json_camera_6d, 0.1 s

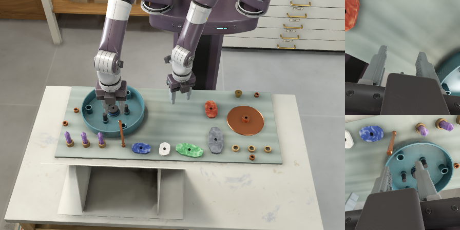R -198 -21 1323, -2 60 80, -100 -4 0, 42. L 28 -67 1488, -3 60 80, -93 28 -25, 52. Base. Camera 1972, 2 -62 -79
{"right": {"position": [-0.198, -0.021, 1.323], "rotation": [-0.031, 0.796, -0.605, -0.999, -0.039, 0.000], "gripper": 0.042}, "left": {"position": [0.028, -0.067, 1.488], "rotation": [0.375, 0.746, -0.551, -0.927, 0.281, -0.250], "gripper": 0.052}, "base": [0.000, 0.000, 0.000]}

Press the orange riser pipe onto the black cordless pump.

{"right": {"position": [-0.183, 0.005, 1.316], "rotation": [-0.030, 0.788, -0.615, -0.999, -0.036, 0.002], "gripper": 0.042}, "left": {"position": [0.085, -0.059, 1.487], "rotation": [0.590, 0.706, -0.392, -0.803, 0.463, -0.375], "gripper": 0.052}, "base": [0.000, 0.000, 0.000]}
